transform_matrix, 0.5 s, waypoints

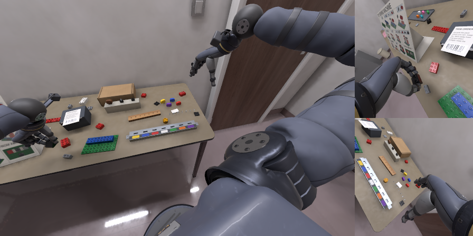R 390 -450 305, 0 0 -100, 100 0 0, 96, tips 15 -12 123, 21 106 124, 4 106 125, -13 107 122, -28 104 102. L 683 163 120, 0 0 -100, -70 -72 0, 26, tips 16 -25 124, 24 -66 126, 6 -66 125, -10 -43 56, -22 -42 51. Base. Head -42 46. Camera 110 -55 550, 52 -47 -72, -67 -74 0
right matrix: 0.000 1.000 0.001 0.390 1.000 0.000 0.002 -0.450 0.002 0.001 -1.000 0.305; gripper: 0.096; thumb: 0.015 -0.012 0.123; index: 0.021 0.106 0.124; middle: 0.004 0.106 0.125; ring: -0.013 0.107 0.122; little: -0.028 0.104 0.102
left matrix: 0.715 -0.699 0.000 0.683 -0.699 -0.715 -0.001 0.163 0.001 0.001 -1.000 0.120; gripper: 0.026; thumb: 0.016 -0.025 0.124; index: 0.024 -0.066 0.126; middle: 0.006 -0.066 0.125; ring: -0.010 -0.043 0.056; little: -0.022 -0.042 0.051
base: 0.000 0.000 0.000
head: -0.734 0.800

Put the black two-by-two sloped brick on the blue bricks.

right matrix: 0.000 1.000 0.000 0.391 1.000 0.000 0.000 -0.448 0.000 0.000 -1.000 0.305
left matrix: 0.715 -0.699 0.001 0.683 -0.699 -0.715 -0.002 0.164 0.002 0.001 -1.000 0.119; gripper: 0.011; thumb: 0.017 -0.045 0.118; index: 0.023 -0.056 0.123; middle: 0.006 -0.057 0.122; ring: -0.011 -0.042 0.056
base: 0.000 0.000 -0.181
